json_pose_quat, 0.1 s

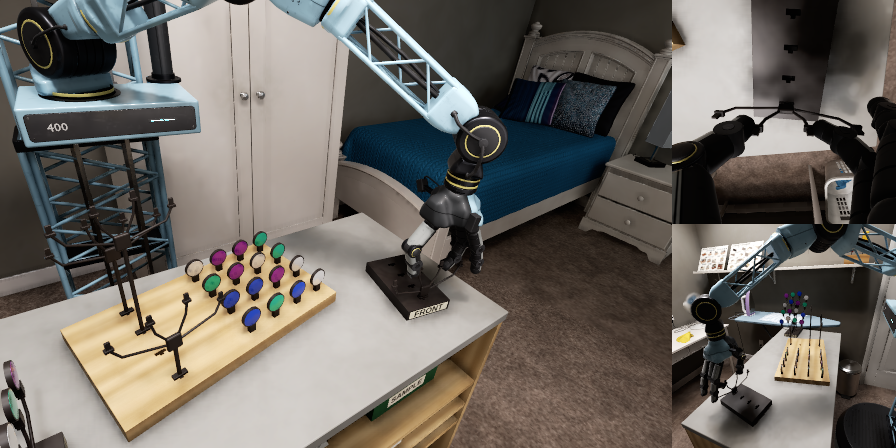R 721 533 116, -4 -5 -100, 12 99 -6, 62, tips 0 -44 176, 30 96 176, 0 41 178, -30 97 176. Base. Camera 1136 -12 573, -70 50 -51, 53 84 9
{"arm": {"position": [0.721, 0.533, 0.116], "rotation": [0.021, -0.058, -0.998, 0.028], "gripper": 0.062, "thumb": [0.000, -0.044, 0.176], "index": [0.030, 0.096, 0.176], "middle": [0.000, 0.041, 0.178], "ring": [-0.030, 0.097, 0.176]}, "base": [0.000, 0.000, 0.000]}

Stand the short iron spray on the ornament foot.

{"arm": {"position": [0.721, 0.534, 0.114], "gripper": 0.037, "thumb": [0.000, -0.038, 0.175], "index": [0.030, 0.095, 0.176], "middle": [0.000, 0.032, 0.176]}}
